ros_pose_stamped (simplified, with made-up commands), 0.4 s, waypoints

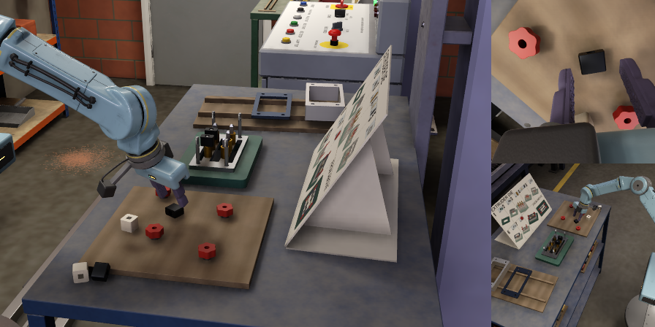R 688 -146 56, 19 32 -93, 87 -50 0, 43. Base. Camera 1021 -1163 615, -16 89 -43, 98 17 0
pose: {position: {x: 0.6883, y: -0.1461, z: 0.0557}, orientation: {x: -0.850, y: -0.491, z: -0.165, w: 0.094}}
gripper: {position: 0.0432}
base: {forward: 0.0000, left: 0.0000, turn_left: 0.000}

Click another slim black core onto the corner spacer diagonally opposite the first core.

pose: {position: {x: 0.6904, y: -0.1499, z: 0.0450}, orientation: {x: -0.821, y: -0.473, z: -0.276, w: 0.163}}
gripper: {position: 0.0352}
base: {forward: 0.0000, left: 0.0001, turn_left: 0.000}
